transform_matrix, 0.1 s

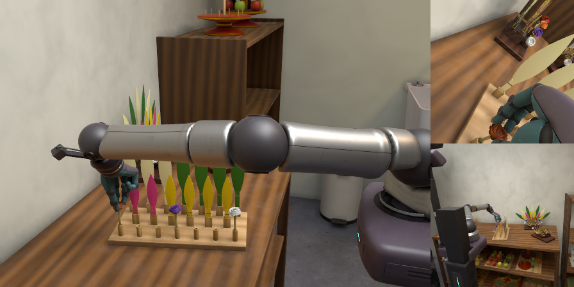R 726 36 112, 0 0 -100, 20 -98 0, 16, tips 12 37 125, 23 68 126, 4 67 125, -10 40 66, -21 39 60. Base. Camera 222 847 619, 27 -89 -35, -96 -29 -1
matrix: 0.980 0.200 0.000 0.726 0.200 -0.980 0.001 0.036 0.001 -0.001 -1.000 0.112; gripper: 0.016; thumb: 0.012 0.037 0.125; index: 0.023 0.068 0.126; middle: 0.004 0.067 0.125; ring: -0.010 0.040 0.066; little: -0.021 0.039 0.060
base: 0.000 0.000 0.000

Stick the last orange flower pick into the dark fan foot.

matrix: 0.980 0.200 0.000 0.726 0.200 -0.980 0.000 0.035 0.000 0.000 -1.000 0.150; gripper: 0.001; thumb: 0.014 0.056 0.119; index: 0.022 0.060 0.125; middle: 0.004 0.058 0.122; little: -0.021 0.040 0.060
